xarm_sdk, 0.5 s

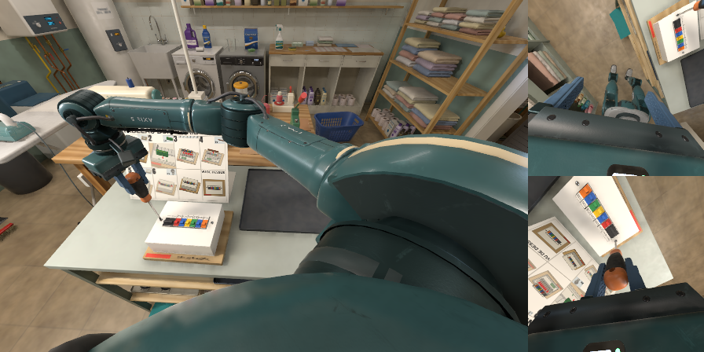R 573 -60 260, 1 1 -100, -35 94 1, 32. L 341 161 463, 0 1 -100, 0 -100 -1, 109. Base. Head -45 44. Camera 87 -58 628, 51 -51 -70, -71 -71 0
right.set_servo_cartesian([573.2, -59.7, 259.6, 179.6, 0.5, -159.6])
right.set_gripper_position(249)
left.set_servo_cartesian([340.9, 160.8, 462.6, -179.7, 0.1, 0.1])
left.set_gripper_position(845)
base.move(0.0, 0.0, 0.0)
head.move(-45.1, 44.3)

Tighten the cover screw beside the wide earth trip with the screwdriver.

right.set_servo_cartesian([570.4, -65.6, 255.5, 179.4, -0.3, -223.7])
right.set_gripper_position(0)
left.set_servo_cartesian([341.2, 160.8, 462.3, -179.7, 0.1, 0.1])
